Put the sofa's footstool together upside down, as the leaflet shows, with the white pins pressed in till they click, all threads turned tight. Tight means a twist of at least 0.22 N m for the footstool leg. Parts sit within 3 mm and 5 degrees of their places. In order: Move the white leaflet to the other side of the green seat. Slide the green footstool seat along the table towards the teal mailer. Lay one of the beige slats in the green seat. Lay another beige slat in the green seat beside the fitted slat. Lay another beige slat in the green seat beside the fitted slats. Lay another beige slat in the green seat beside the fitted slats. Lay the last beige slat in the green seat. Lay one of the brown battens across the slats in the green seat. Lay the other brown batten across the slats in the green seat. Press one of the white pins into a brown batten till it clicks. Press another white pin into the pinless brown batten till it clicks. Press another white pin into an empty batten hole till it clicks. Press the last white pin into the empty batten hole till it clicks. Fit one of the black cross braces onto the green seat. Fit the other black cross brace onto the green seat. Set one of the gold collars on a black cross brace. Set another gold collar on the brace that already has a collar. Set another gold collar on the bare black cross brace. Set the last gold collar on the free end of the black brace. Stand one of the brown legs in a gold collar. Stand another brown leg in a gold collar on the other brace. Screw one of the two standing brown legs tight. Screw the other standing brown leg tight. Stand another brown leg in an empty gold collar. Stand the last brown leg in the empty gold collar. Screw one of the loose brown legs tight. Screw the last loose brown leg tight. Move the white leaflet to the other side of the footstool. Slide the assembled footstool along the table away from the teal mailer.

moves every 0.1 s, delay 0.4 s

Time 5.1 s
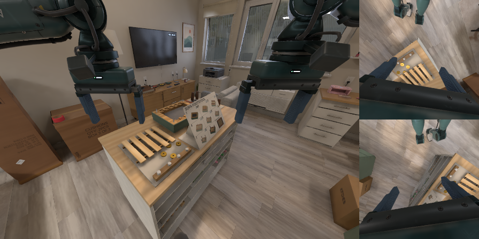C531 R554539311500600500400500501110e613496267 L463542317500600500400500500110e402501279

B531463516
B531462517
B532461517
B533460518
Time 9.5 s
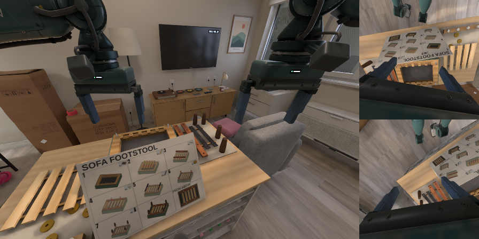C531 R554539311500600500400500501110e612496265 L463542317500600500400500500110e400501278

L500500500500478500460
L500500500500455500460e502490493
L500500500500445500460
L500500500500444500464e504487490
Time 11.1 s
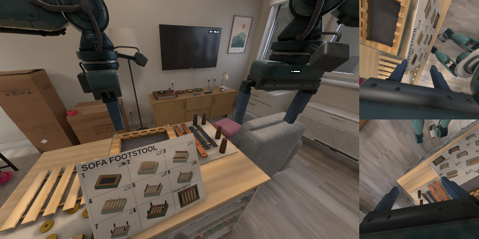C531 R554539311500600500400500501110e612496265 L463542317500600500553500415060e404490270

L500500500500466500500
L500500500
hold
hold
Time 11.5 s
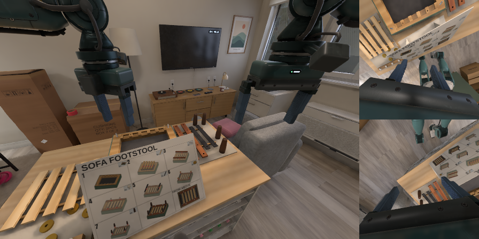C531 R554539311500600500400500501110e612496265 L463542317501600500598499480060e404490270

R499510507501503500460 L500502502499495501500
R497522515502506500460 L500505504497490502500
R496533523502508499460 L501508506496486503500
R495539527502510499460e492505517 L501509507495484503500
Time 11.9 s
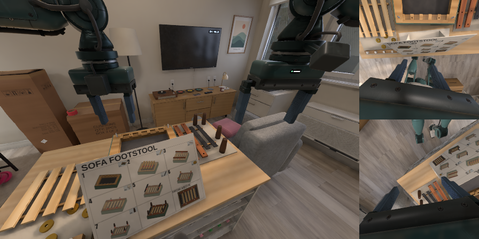C531 R554539311500600500400500501110e612496265 L463542317501600500600499510060e404490270

R495541529503511500460e491505518 L501509506495483503500
R495541529504511500500e490507519 L501509506495482503500
R495541529504511499500e489509521 L501509507495482503500e509504512
R495542529503511499500e487510522 L501509507495482503500e506508515
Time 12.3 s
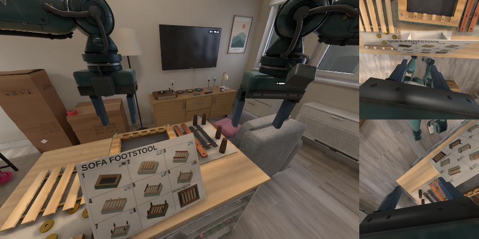C531 R553549318502600502401501510086e610498271 L463544318498600496597503525060e408489273

R495542529503511500500e486511523 L501509507495482503500e506507513
R495542528504511500500e488518524 L501508507495482503500
R495541528504511500500e489524525 L502508507495482503500
R495541528503511500500 L502509507495482503500
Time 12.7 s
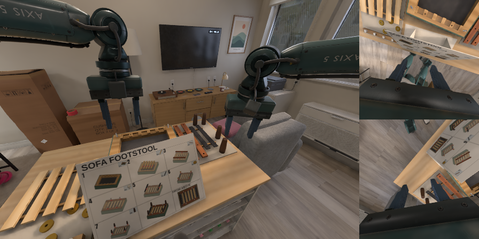C531 R551566331504600507403502526051e604501280 L464548321496599487587510549060e412490278

R495542525503510499500 L502509507495483503500e506507512
R496541520503508499500e491527520 L501509506495483503500e503511513
R498535513502505500500 L501509506495482503500e504510512
R500527507 L502509507495482503500
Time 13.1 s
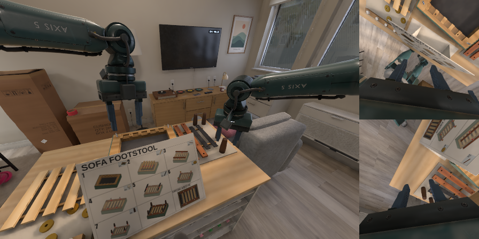C531 R550582341505599510408501539051e601507288 L464551324496598479573517567060e415492281

R500514502501501500500 L503508507495482503500
L502508507495482503500e505509510
L502508506495483503500e501513511
L502509507495483503500e502512510
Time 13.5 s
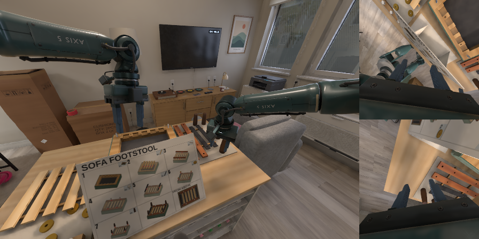C531 R548599350508599512413501550051e596518296 L465555326498596471552525581060e417495286

L502509507495482503500
L503509507495482503500
L503508507495482503500e502510509
L502509508495482503500e500514510
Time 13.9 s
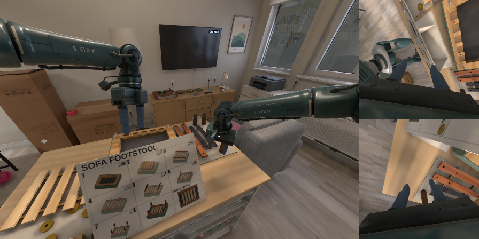C531 R548602350508599513414500551051e595520297 L466559330503593463525535590060e419500291

L502509508495482503500e500513508
L503509507495483503500
L503512507495483503500
L503517507495484503500
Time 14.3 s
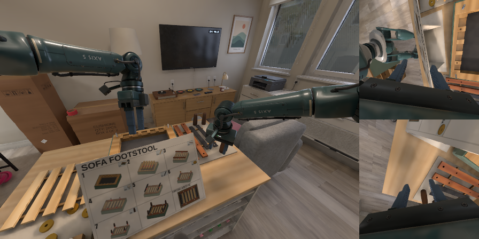C531 R548602350508599513414500551051e595520297 L467563333509590458499542591060e421505295

L502523506497488502500
L501524503498493501500
L500515501e496510504
L500506500500499500500
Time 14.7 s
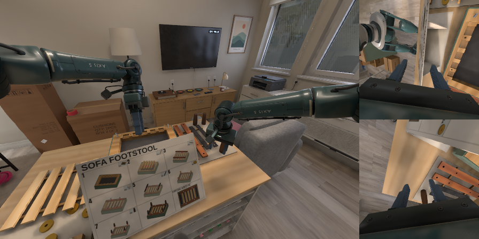C531 R548602350508599513414500551051e595520297 L468566336516588455478548585060e421507297

hold
hold
L500499500
hold
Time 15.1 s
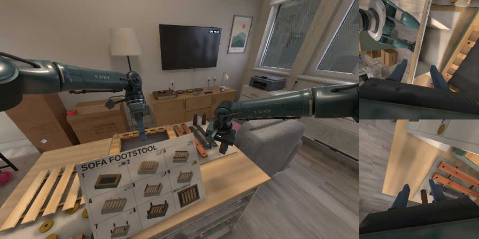C531 R548602350508599513414500551051e595520297 L469575337520586453466551579060e421513299

L500501500
L502507497
L503513493
L504517490
L504518490
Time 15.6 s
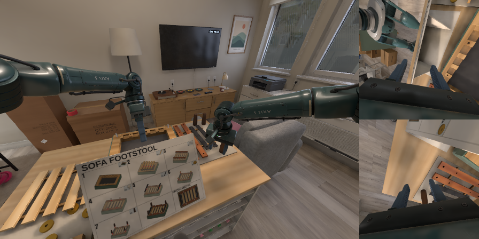C531 R548603350508599513414500551051e595520297 L468575337520586454466550580060e421513299

L504519490
L504518490
L504516491
L503513493
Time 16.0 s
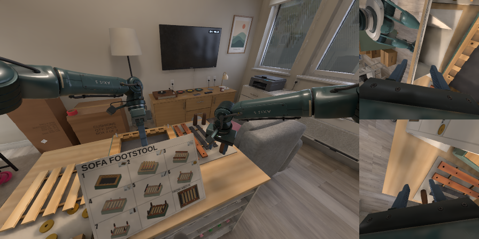C531 R548603350508599513414500551051e595520297 L470581334520586454466550580060e419514299

hold
L500502499
L500500500
L500500500500500500496
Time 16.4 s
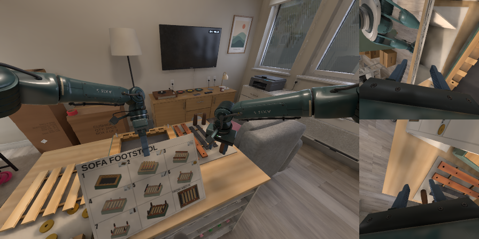C531 R548603350508599513414500551051e595520297 L471587331520586454466550580060e418515300

hold
hold
L500500500500500500496
hold
L500500500500500500496
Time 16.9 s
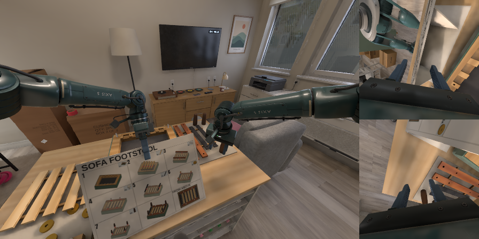C531 R548603350508599513414500551051e595520297 L472589330520586454466550580059e418516300

hold
L500500500500500500496
hold
L500500500500500500496
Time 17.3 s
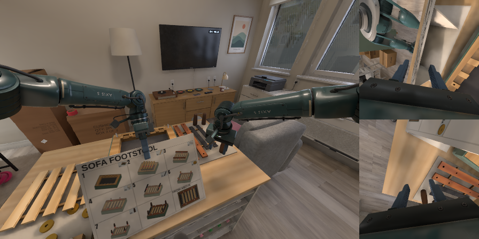C531 R548603350508599513414500551051e595520297 L472589330520586454466550580052e418516300

hold
L500500500500500500496
hold
L500500500500500500496
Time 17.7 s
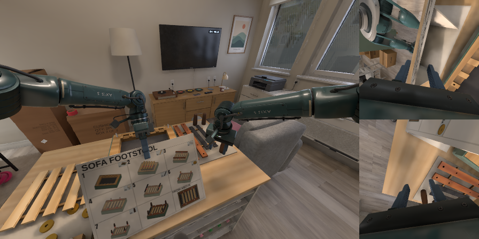C531 R548603350508599513414500551051e595520297 L472589330520586454466550580040e418516300

hold
L500500500500500500496
hold
L500500500500500500496
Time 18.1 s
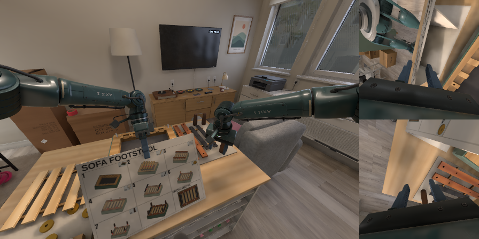C531 R548603350508599513414500551051e595520297 L472589330520586454466550580036e418516300

hold
L500500500500500500496
hold
L500500500500500500496
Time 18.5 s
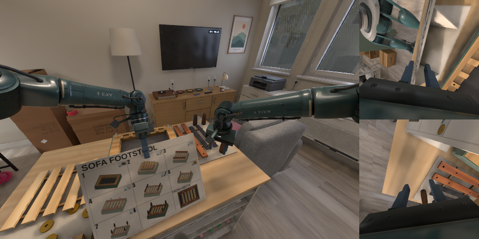C531 R548603350508599513414500551051e595520297 L472589330520586454466550580028e418516300

hold
L500500500500500500496
hold
L500500500500500500497
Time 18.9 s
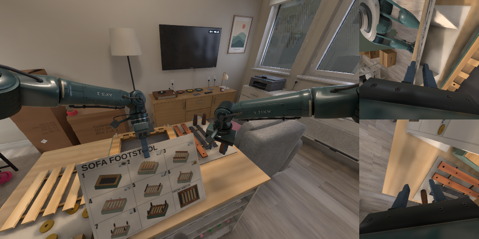C531 R548603350508599513414500551051e595520297 L472589330520586454466550580020e418516300

hold
L500501501500500500497
hold
hold
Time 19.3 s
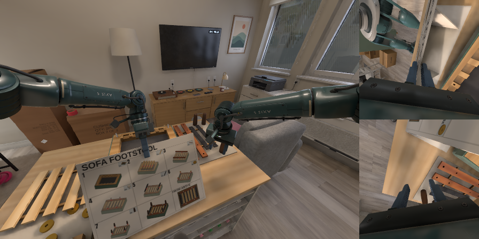C531 R548603350508599513414500551051e595520297 L472589330520586454466550579008e418516300

L500501500500500500497
hold
hold
L500493500500500500506
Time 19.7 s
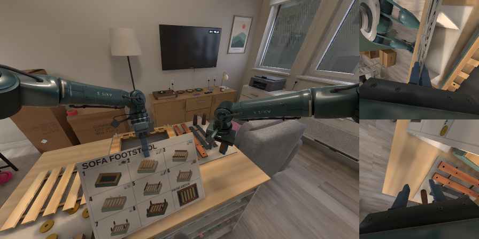C531 R548603350508599513414500551051e595520297 L472589330520586454466550579003e418516300

L500485500
L502478496502500500500
R500500500 L504476492503500501500
L506473486505500502500
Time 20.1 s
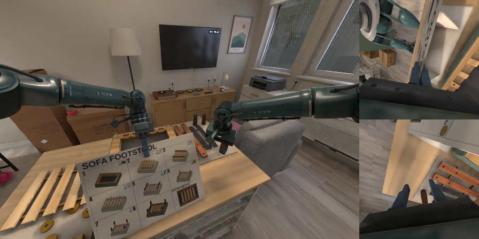C531 R548603350508599513414500551051e595520297 L472589330520587454466550579002e418516300

L506470482507501503500
L501469479508503503500
L493472478507505503500
L477483477504509501500
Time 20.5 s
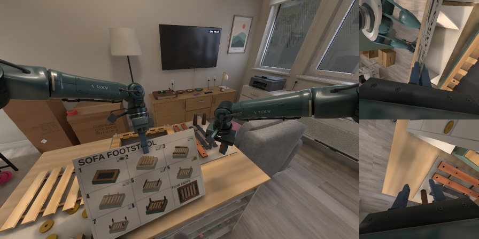C531 R548603350508599513414500551051e595520297 L473580328518589457465546581003e416508295

L461493477501513500500
L451498476499515500500
L448499475499516500500e460515474
L448500475499517500500e459519472
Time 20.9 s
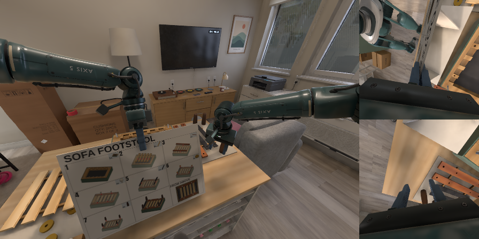C531 R548603350508599513414500551051e595520297 L472569319512594467468535588003e410500286

L448500475499517500500
L447499477499517500500
L447499479499517500500
L447499486499518500500
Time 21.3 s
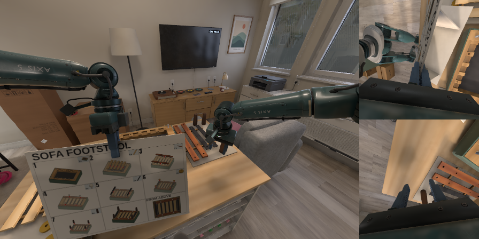C531 R548603350508599513414500551051e595520297 L454568310506594466485535593003e398502277

L449499493499519500500
L452500501499519500500e486516481
L455500507499519500500
L457499514499519501500
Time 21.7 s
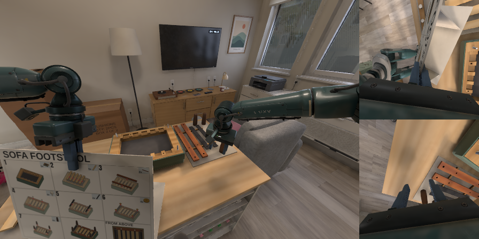C531 R548602350508599513414500551051e595520297 L432568300497594465509535593003e383511264

L459499519499519501500
L460499521499519501500
L460499522500520500500
L460500522500520500500
